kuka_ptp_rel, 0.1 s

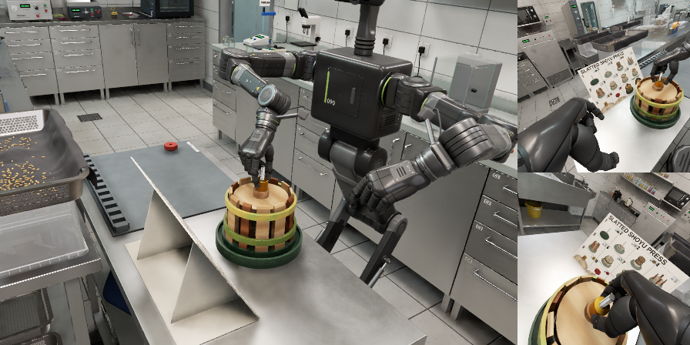R joints 96 7 -97 88 62 -63 78, 501 124 203, -3 15 -99, 96 27 1, 19, tips 17 22 125, 16 68 126, 7 46 63, -10 43 56, -22 42 51. L joints 87 71 -70 63 119 -83 -22, 481 462 292, -18 -39 -90, -91 42 0, 43, tips 15 -7 124, 15 -87 125, 6 -44 74, -10 -40 66, -22 -39 60. Torso joints 369. Base. Camera 1166 912 741, -57 -69 -45, -78 62 5

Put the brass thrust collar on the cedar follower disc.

R: PTP_REL {A1 0.44, A2 0.43, A3 0.39, A4 0.44, A5 0.49, A6 -0.39, A7 -0.27}
R: GRIP(28.9)
R: SET_thumb({thumb_x -1.0, thumb_y -5.5, thumb_z 0.0})
R: SET_index({index_x 0.0, index_y 8.2, index_z -1.2})
R: SET_middle({middle_x 0.0, middle_y -0.2, middle_z 3.3})
R: SET_ring({ring_x 0.1, ring_y -2.3, ring_z 3.1})
R: SET_little({little_x -0.6, little_y -0.6, little_z 2.7})
L: GRIP(42.8)
